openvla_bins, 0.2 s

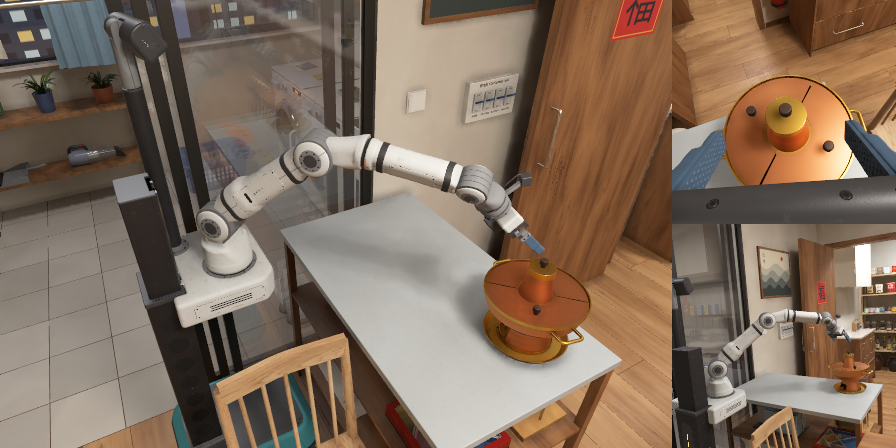R 462 25 1168, 70 51 50, 19 55 -81, 110. Base. Camera 1059, -2 -83 -56

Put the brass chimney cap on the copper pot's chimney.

done
